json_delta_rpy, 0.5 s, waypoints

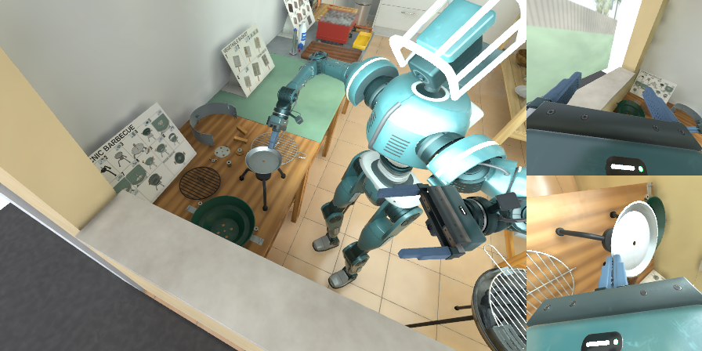R 416 -244 196, 46 46 -76, 55 52 65, 1. L 394 320 530, 95 -30 -7, -30 -95 1, 110. Base. Camera 692 451 941, -20 -59 -78, -95 33 0

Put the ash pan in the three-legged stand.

{"right": {"position": {"x": 0.5, "y": 2.0, "z": -17.6}, "rotation": {"roll": -0.3, "pitch": -0.7, "yaw": 0.0}, "grip": 0.00}, "left": {"position": {"x": -0.2, "y": 0.0, "z": -0.2}}, "base": {"forward": 0.2, "left": 0.1, "turn_left": 0.0}}
